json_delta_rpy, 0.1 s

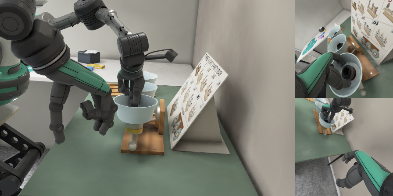R 424 -441 232, 1 -1 -100, 74 67 0, 62, tips 14 8 124, 23 85 125, 6 85 126, -10 40 66, -22 39 60. L 500 -43 147, 1 0 -100, 6 -100 0, 53, tips 15 -13 124, 23 -81 125, 6 -81 125, -10 -40 66, -22 -39 60. Base. Camera 534 -945 457, 0 95 -30, 100 2 6

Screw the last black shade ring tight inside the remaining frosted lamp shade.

{"left": {"position": {"x": 0.7, "y": 0.2, "z": -0.5}, "rotation": {"roll": 0.1, "pitch": 0.1, "yaw": 1.0}}}
